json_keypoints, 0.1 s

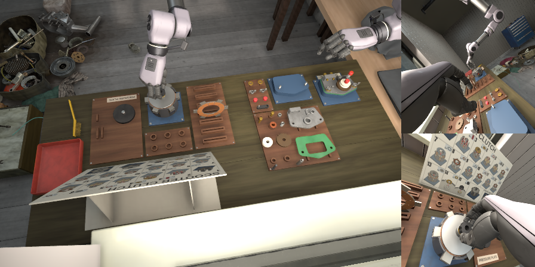R 329 -343 117, 0 -1 -100, 89 -46 1, 24, tips 15 28 124, 22 67 125, 5 66 125, -12 42 56, -28 39 52. L 327 234 196, 0 -51 -86, 0 86 -51, 16, tips 15 -25 124, 22 -68 126, 5 -44 75, -11 -40 67, -27 -38 60. Base. Camera 835 -276 814, -41 6 -91, 16 99 0
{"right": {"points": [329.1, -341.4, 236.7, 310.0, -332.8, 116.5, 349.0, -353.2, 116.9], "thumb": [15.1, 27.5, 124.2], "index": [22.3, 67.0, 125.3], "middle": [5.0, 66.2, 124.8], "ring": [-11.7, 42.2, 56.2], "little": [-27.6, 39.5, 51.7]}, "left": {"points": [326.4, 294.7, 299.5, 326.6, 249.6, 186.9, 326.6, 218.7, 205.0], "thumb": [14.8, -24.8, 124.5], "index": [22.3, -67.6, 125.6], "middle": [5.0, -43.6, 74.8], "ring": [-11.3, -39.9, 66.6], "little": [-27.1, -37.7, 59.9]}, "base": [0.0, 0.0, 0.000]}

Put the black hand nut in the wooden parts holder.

{"right": {"points": [328.0, -342.8, 238.2, 315.2, -340.7, 118.0, 344.3, -345.1, 118.5], "thumb": [17.0, 43.1, 119.2], "index": [21.4, 59.0, 123.5], "middle": [5.0, 59.5, 122.5], "ring": [-11.5, 41.4, 56.8], "little": [-27.2, 38.7, 52.3]}, "left": {"points": [326.8, 294.5, 299.7, 327.0, 249.2, 187.2, 327.0, 218.7, 205.0], "thumb": [14.5, -25.5, 124.3], "index": [22.4, -67.2, 125.7], "middle": [5.0, -43.6, 75.1], "little": [-27.1, -37.7, 60.0]}}
